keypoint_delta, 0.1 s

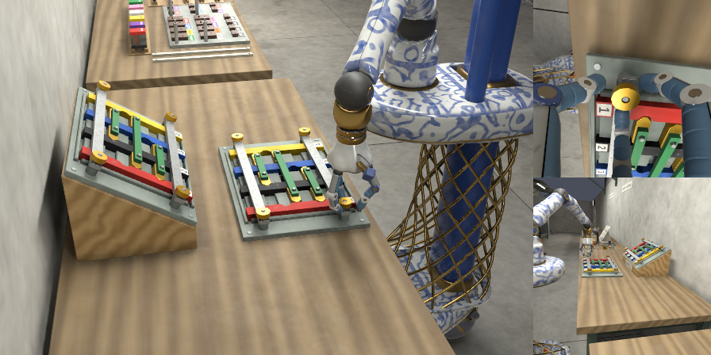R 169 728 1142, 1 100 0, -98 1 22, 40, tips 0 -28 147, 24 14 146, -24 14 147. Base. Camera 784, 0 51 86, 100 0 0

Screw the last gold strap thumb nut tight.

R500500500502499534496500469t500500500i500500500m500500500 B500500500
